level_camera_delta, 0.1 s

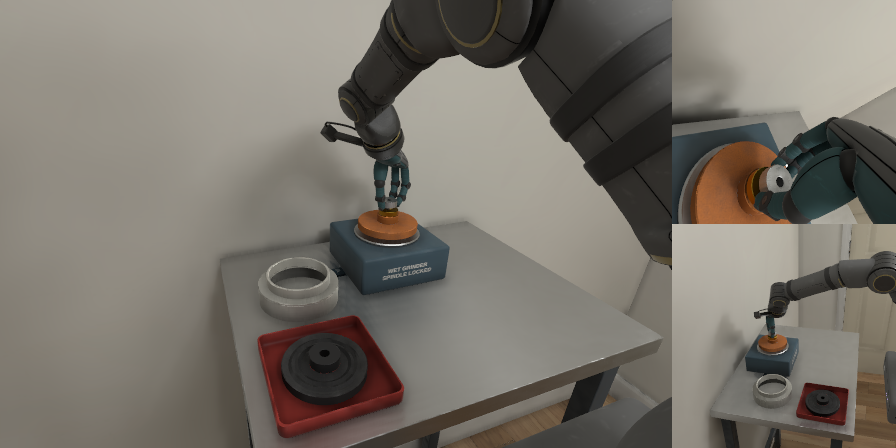R 100 241 644, -2 100 -1, 66 2 75, 22, tips 14 21 105, 18 56 106, 3 56 105. Base. Camera 374, 1 41 91, 100 -2 0

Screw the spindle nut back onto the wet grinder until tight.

R499498500501571498485t501518495i499488497m500496498 B500500500
